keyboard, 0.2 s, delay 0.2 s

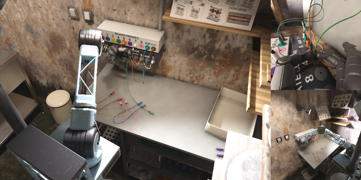R -56 1001 1297, 91 39 -12, -38 92 14, 5, tips 0 -17 156, 30 95 176, 0 11 159, -30 95 177. Base. Camera 1239, -1 72 70, 100 2 0

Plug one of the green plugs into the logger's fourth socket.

> x5 thumb 0 -17 8 index 0 18 -10 middle 0 26 14 ring 0 12 -7
